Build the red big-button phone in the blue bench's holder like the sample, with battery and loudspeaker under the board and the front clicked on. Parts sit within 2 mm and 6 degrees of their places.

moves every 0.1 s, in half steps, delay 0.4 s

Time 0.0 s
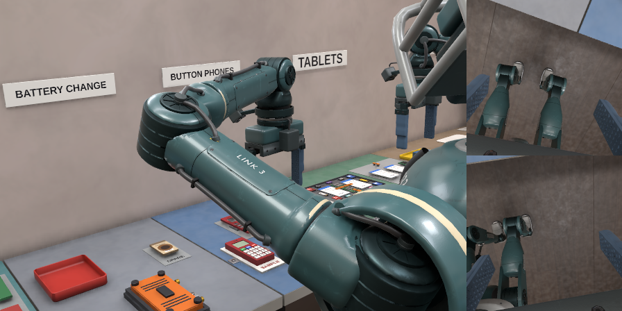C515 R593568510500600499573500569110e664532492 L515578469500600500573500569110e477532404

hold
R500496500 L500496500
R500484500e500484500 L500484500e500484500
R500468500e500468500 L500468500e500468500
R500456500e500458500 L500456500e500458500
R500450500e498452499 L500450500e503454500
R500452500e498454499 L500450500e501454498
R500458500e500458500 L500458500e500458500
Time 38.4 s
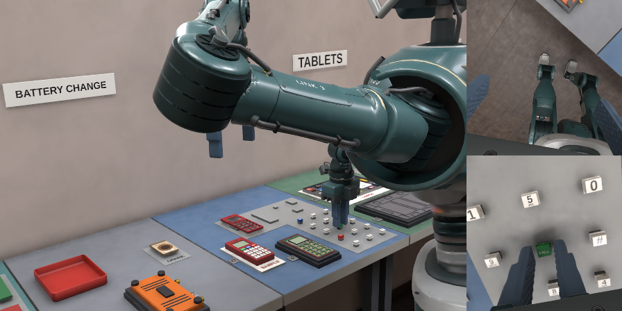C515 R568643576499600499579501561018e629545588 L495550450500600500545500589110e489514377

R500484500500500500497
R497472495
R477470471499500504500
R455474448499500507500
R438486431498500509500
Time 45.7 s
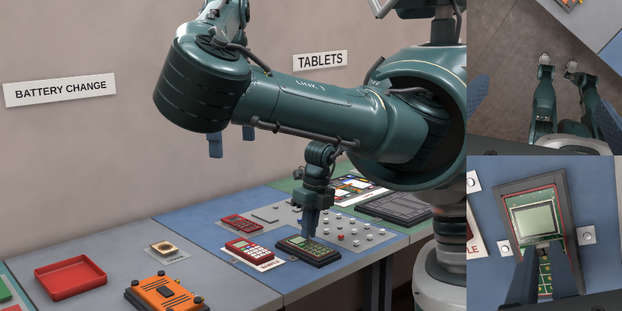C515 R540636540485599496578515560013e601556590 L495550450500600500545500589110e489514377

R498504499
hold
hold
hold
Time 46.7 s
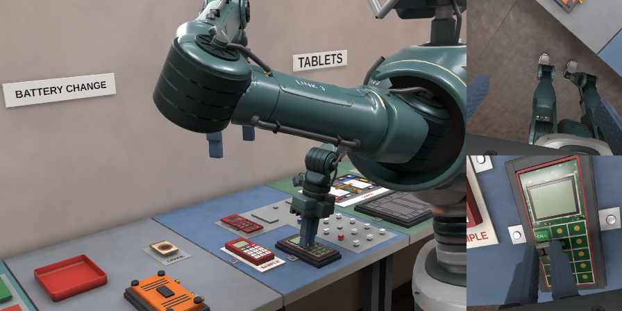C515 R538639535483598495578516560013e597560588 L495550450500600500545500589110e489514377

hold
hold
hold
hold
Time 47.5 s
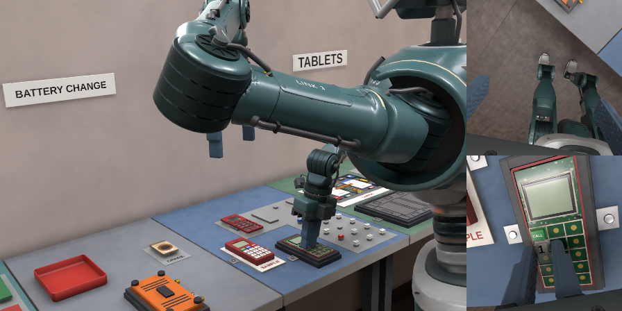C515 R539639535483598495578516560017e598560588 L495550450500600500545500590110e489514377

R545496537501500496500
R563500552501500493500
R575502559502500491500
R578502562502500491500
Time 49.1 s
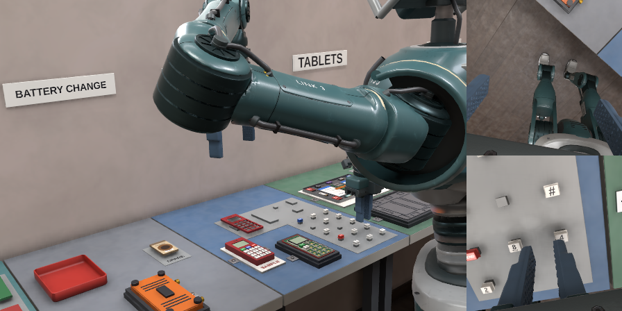C515 R585638572499600499579502561021e644536582 L495550450500600500545500590110e489514377

hold
hold
R500508500
R500514500
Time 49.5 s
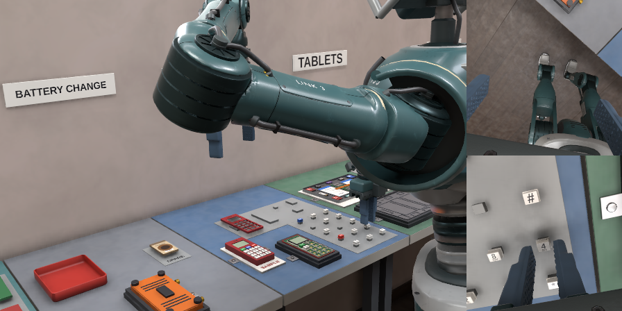C515 R587640574500600499579501561021e643536583 L495550450500600500545500590110e489514377

R500510500
R500504500
hold
R500500500500500500489
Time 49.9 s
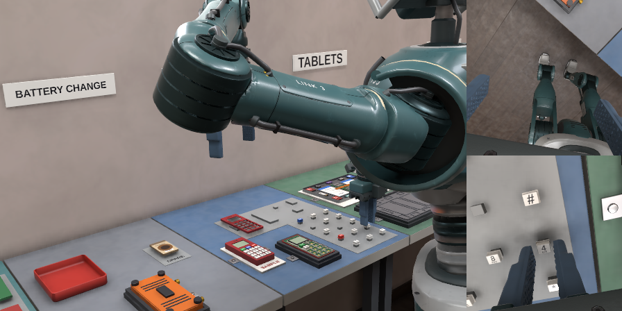C515 R587642574500600499579500561021e642537583 L495550450500600500545500589110e489514377

hold
hold
hold
R500492500
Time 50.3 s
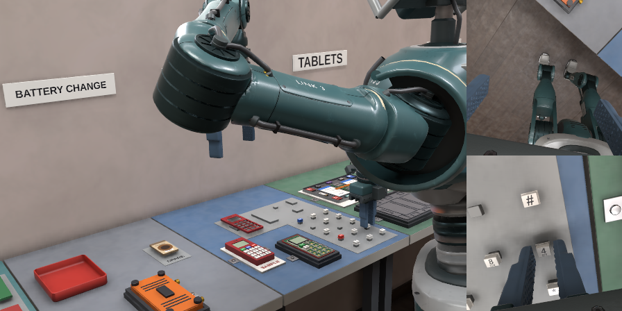C515 R587642574500600499579500561018e642537583 L495550450500600500545500589110e489514377

R500476500
R486470486499500502500
R458474463499500504500
R436482442499500507500
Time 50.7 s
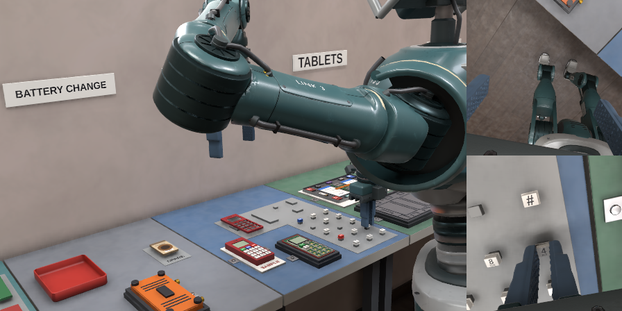C515 R587642574500600499579500561013e642537583 L495550450500600500545500589110e489514377

R424492432498500509500
R421498430498500509500
R419500428498500509500e417542525
R419500428498500509500
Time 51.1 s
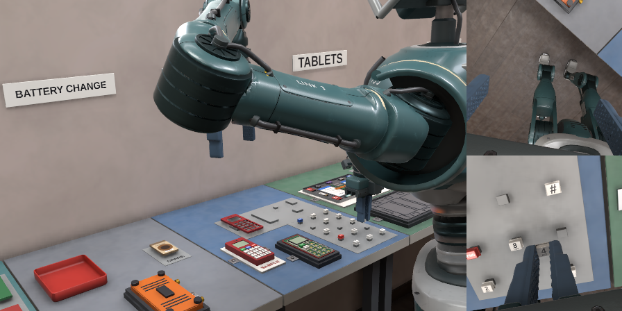C515 R579636567497600498579503561013e640538585 L495550450500600500545500590110e489514377

R419498431498500509500
R424500432498500509500
R430500437498500509500
R441500446499500507500
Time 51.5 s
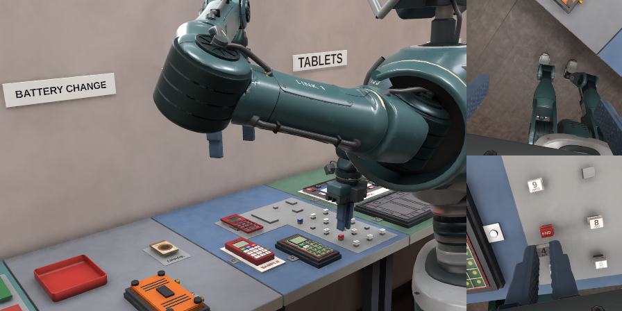C515 R561636551491600497579509561013e622548590 L495550450500600500545500589110e489514377

R452502458499500504500
R466506469499500504500
R480510481
R491510492499500502500
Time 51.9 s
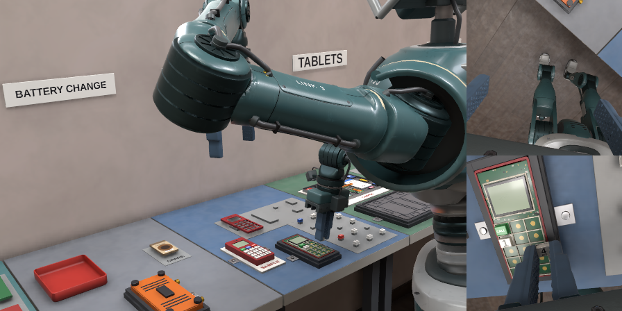C515 R546636537485599496578514561013e604557590 L495550450500600500545500589110e489514377

hold
hold
R500500500
hold
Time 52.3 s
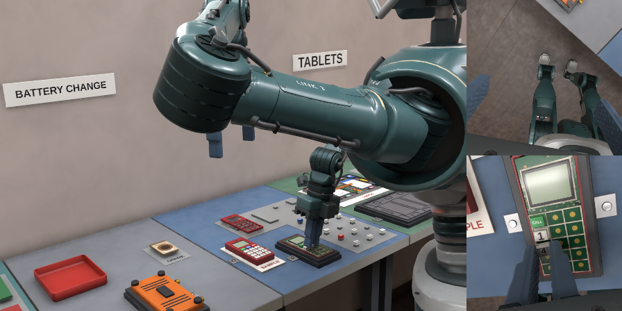C515 R541638532484599495578516561013e597560588 L495550450500600500545500589110e489514377

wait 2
R500504500
R502508501
R504506501
R506502499
hold
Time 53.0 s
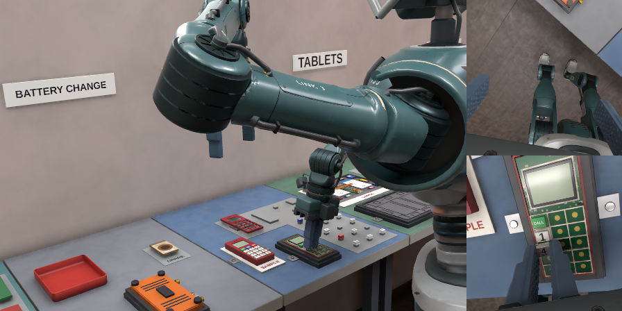C515 R541638532483598495578516561013e598560588 L495550450500600500545500590110e489514377

R503500500500500500504
hold
R500500500
R497494500
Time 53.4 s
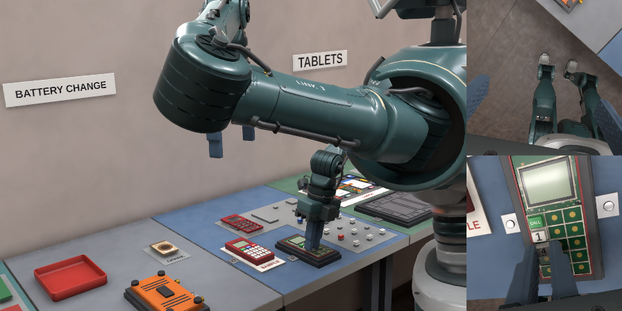C515 R541639532483598495578516561013e598561588 L495550450500600500545500590110e489514377

R497488503
R503486515501500498500
R506490534501500498504
R510496560501500496500
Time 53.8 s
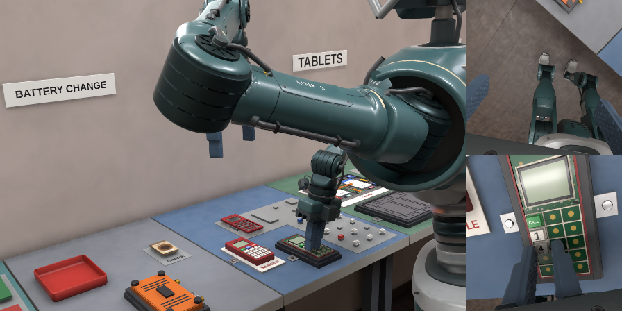C515 R541639532483598495578516561017e598561588 L495550450500600500545500590110e489514377

R515500585501500493500
R517500599501500493500
R517500605502500491500
R517500605502500491500
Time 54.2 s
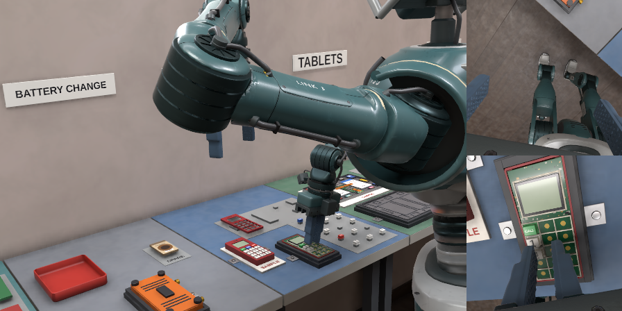C515 R543637540485599496578514561017e603557590 L495550450500600500545500589110e489514377

R517500605501500493500
R519500603501500493500
R519500603502500491500e516484500
R516498596502500491500e507486501
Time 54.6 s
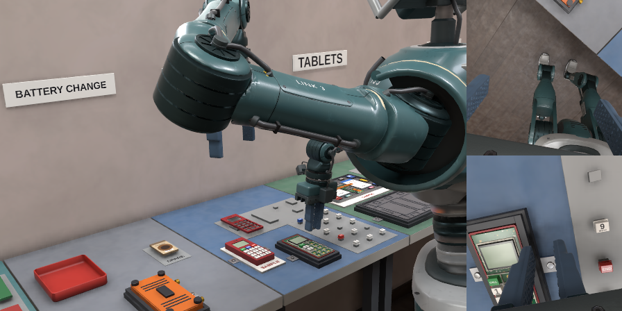C515 R546637563491600497579509561021e614550591 L495550450500600500545500589110e489514377

R514500587502500494500e502490501
R511508569502500494500
R508512550
R506518528
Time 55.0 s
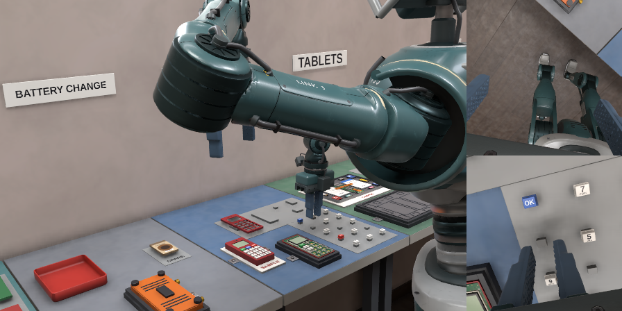C515 R550637585497600497579504561021e618547591 L495550450500600500545500589110e489514377

R502518510501500498500
R500512500
hold
hold
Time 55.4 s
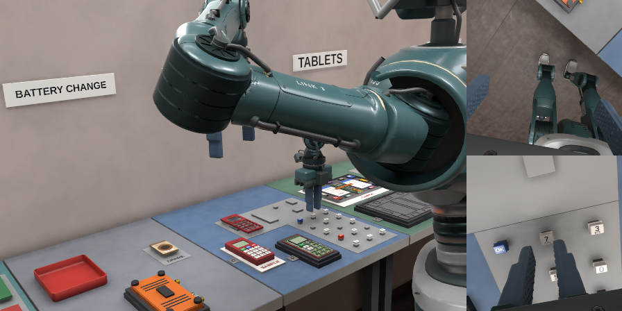C515 R552639597499600498579502561021e617547591 L495550450500600500545500590110e489515377

hold
R500508500
R498514499
R498512499
hold
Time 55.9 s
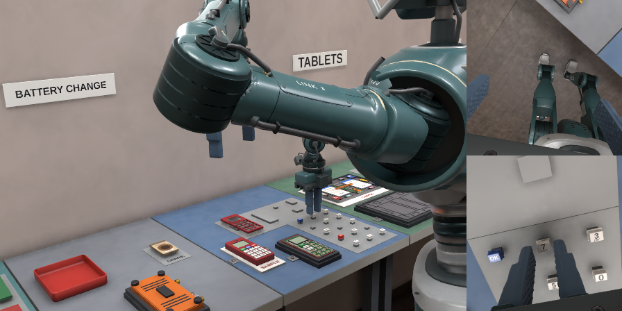C515 R552641597500600499579501561021e616547591 L495550450500600500545500589110e489515377

hold
R500500500500500500489
hold
hold
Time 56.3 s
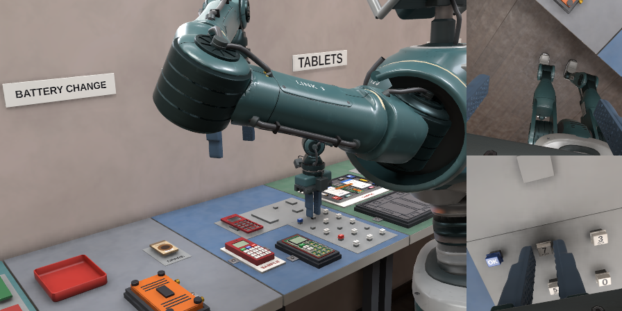C515 R552643597500600499579501561021e616548591 L495550450500600500545500589110e489515377

hold
R500498500
R500486500
R501472496
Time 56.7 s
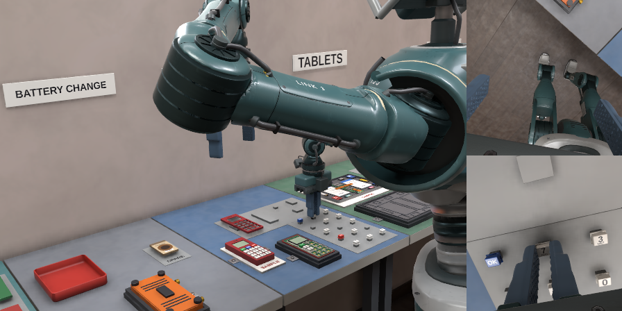C515 R552643597500600499579501561013e615548591 L495550450500600500545500589110e489515377

R499468470500500503500
R493472440499500504500
R488484417498500506500
R487496406498500506500
R486500400499500507500
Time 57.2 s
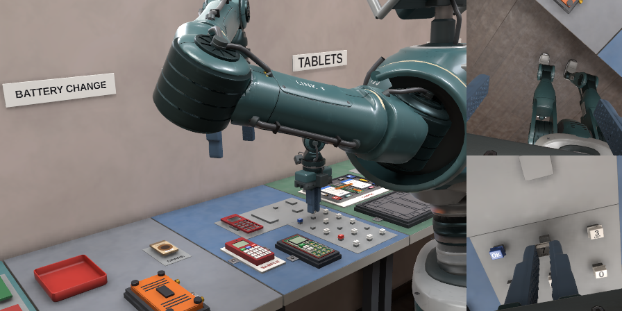C515 R552638594499600499579501561013e618547591 L495550450500600500545500589110e489515377

R486500400498500509500
R486502400496500507500
R485502399498500506500
R486500400499500507500
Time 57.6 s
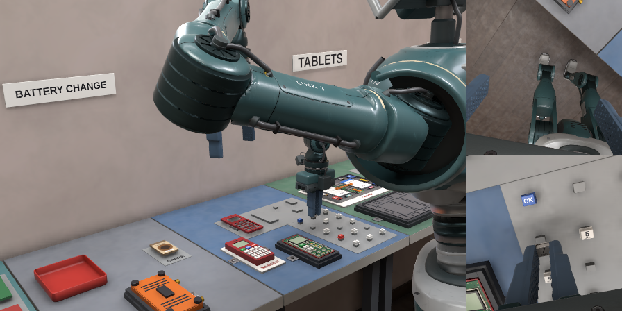C515 R549636574494600498579506561013e617547591 L495550450500600500545500590110e489515377

R486500403498500509500e451522496
R487500412496500507500
R488500420498500506500
R491502436499500504500
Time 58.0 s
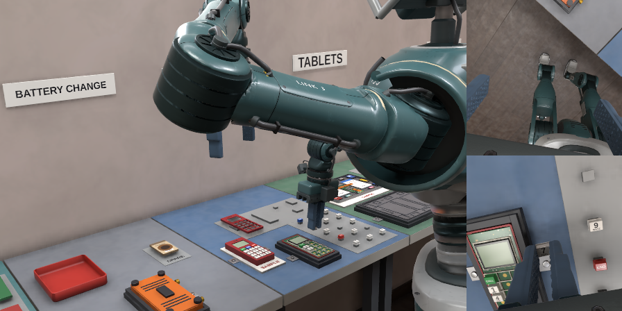C515 R546636552489599496579511561013e611552591 L495550450500600500545500590110e489515377

R492504450
R495508468500500503500
R498510483
R499508494
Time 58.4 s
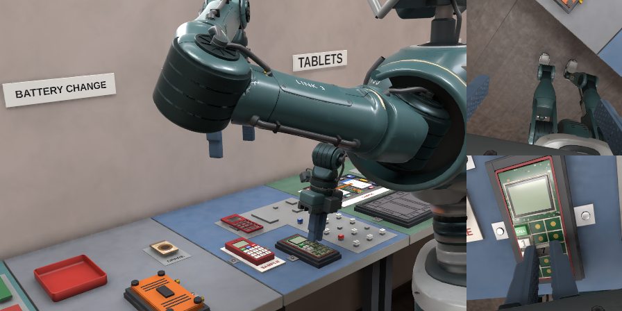C515 R544636534485599495578515560013e600558589 L495550450500600500545500589110e489514377

R500504500
R500502500
hold
hold
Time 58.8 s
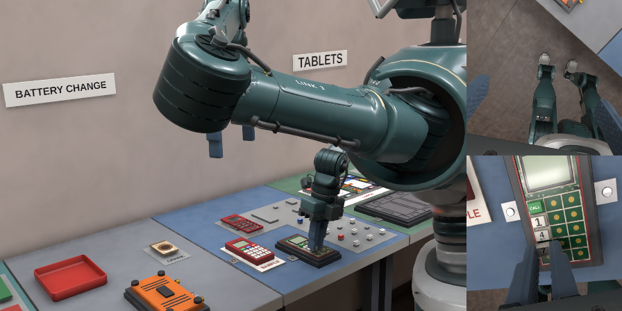C515 R543638529483598495578516560013e597561588 L495550450500600500545500589110e489514377

R500504500
R500508500
R503506500
R506502499
hold
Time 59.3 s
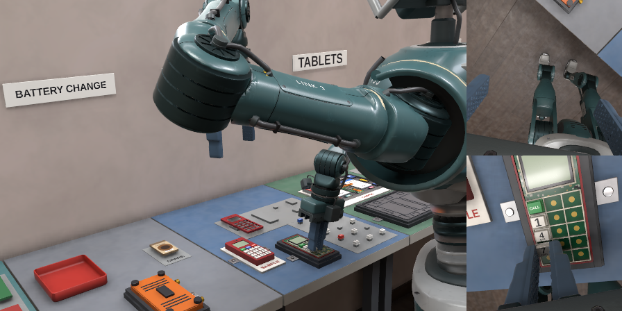C515 R543638529483598495578516560013e597561588 L495550450500600500545500590110e489514377

R501500498498500499510
R501502498498500499504
hold
R500500500
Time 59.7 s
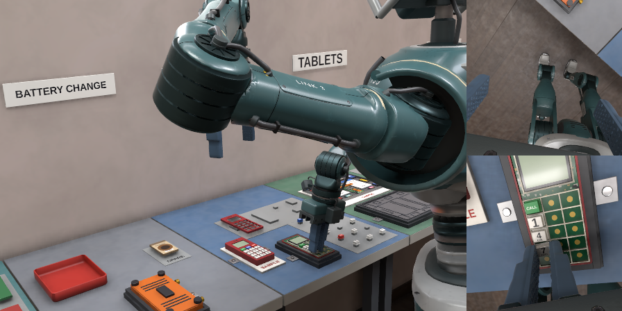C515 R544639529483598495578516561013e597561588 L495550450500600500545500590110e489514377

R500498500
R499492502
R500486503
R511488509
R524492518501500498504
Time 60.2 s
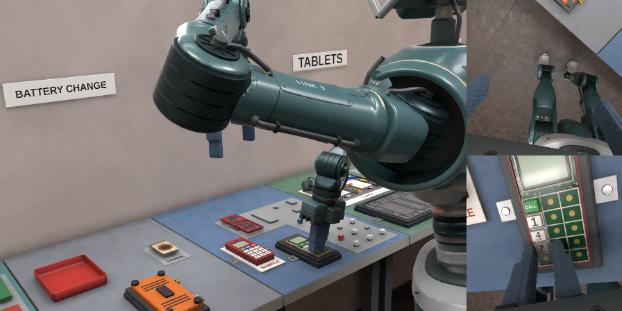C515 R544639529484599495578516560017e597561588 L495550450500600500545500590110e489514377

R547496531501500496500
R567500545501500493500
R580502553502500491500
R586502556502500491500
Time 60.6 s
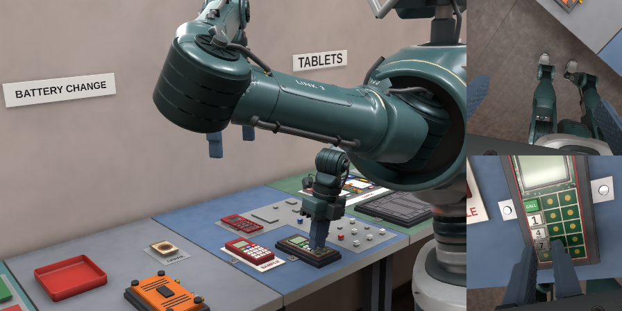C515 R545637531484599495578516560017e601559589 L495550450500600500545500589110e489514377

R586502556502500491500
R586502556502500491500
R586500556502500491500
R584500556502500491500
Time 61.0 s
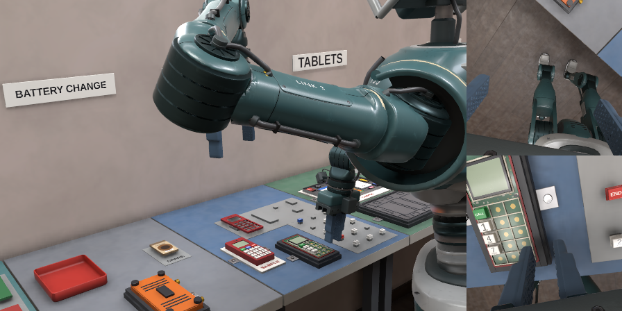C515 R560637541489599496579511561021e620551590 L495550450500600500545500589110e489514377

R576502549501500493500
R567502545501500493500
R553506536502500494500
R541510529501500496500
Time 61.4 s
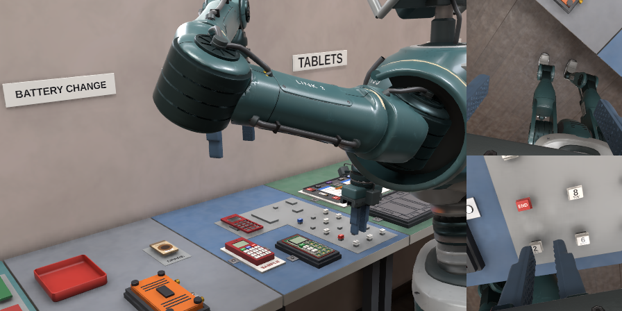C515 R579637553495600497579506561021e639540585 L495550450500600500545500590110e489514377

R524514515
R508516506501500498500
R500512500
hold
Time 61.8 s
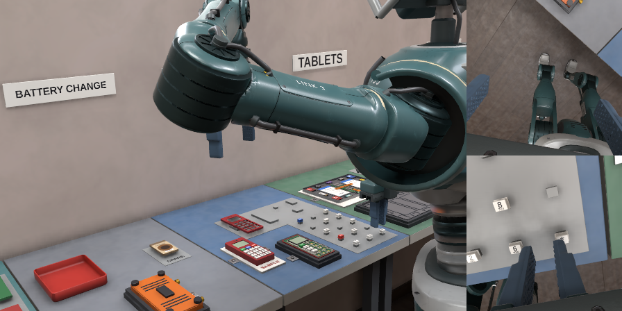C515 R593637562499600499579502561021e647533580 L495550450500600500545500590110e489514377

R500500500
hold
hold
R500508500
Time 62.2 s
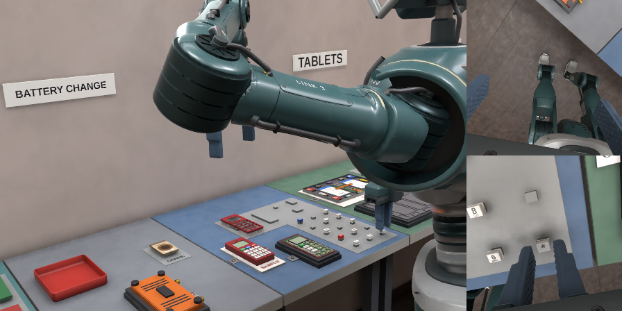C515 R595640563500600499579501561021e646533581 L495550450500600500545500590110e489514377

R498514499
R498512499
hold
hold
R500500500500500500489
